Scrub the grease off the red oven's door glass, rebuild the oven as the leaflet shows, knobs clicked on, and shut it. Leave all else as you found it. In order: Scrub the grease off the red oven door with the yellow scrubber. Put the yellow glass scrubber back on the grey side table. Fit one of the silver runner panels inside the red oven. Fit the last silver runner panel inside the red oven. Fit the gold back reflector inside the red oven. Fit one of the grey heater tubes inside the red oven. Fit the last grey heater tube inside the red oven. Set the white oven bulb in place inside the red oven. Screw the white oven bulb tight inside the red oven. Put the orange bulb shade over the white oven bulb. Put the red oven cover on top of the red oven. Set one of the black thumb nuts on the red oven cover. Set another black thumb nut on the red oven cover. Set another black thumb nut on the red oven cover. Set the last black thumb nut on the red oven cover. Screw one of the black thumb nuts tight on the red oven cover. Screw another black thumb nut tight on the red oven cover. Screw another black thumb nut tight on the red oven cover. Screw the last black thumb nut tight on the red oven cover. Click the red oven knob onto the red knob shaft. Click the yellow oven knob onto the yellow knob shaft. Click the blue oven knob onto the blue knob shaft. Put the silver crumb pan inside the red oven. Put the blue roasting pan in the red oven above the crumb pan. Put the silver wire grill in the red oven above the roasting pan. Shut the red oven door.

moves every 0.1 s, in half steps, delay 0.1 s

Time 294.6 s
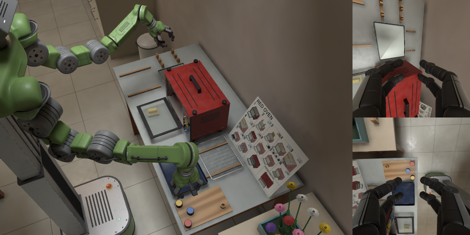C551 R500775379500600501407501463038t519473646i518527647m482526647r482473646e427726400 L479771612550585520579447531033t518525647i518475646m482476646r482524647e393739552

hold
hold
hold
hold
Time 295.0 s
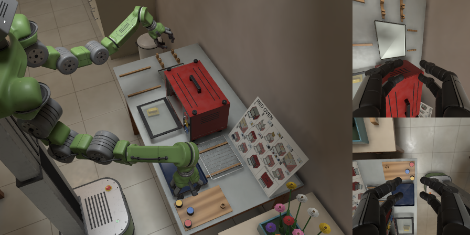C551 R501775380500600500407500463038t519473646i518527647m482526647r482473646e427726399 L480774613549585519579447532033t518525647i518475646m482476646r482524647e393739551

hold
hold
hold
hold
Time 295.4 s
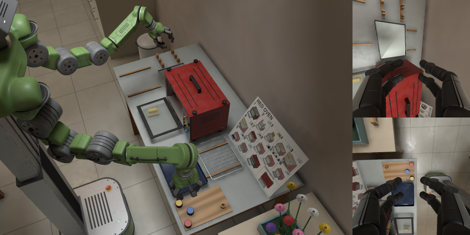C551 R500774378500600500407501463038t519473646i518527647m482526647r482473646e426726398 L479772611550585520579447531033t518525647i518475646m482476646r482524647e392740550

hold
hold
R496500499 L496500499
R495508497e502510500 L495506497e502508502
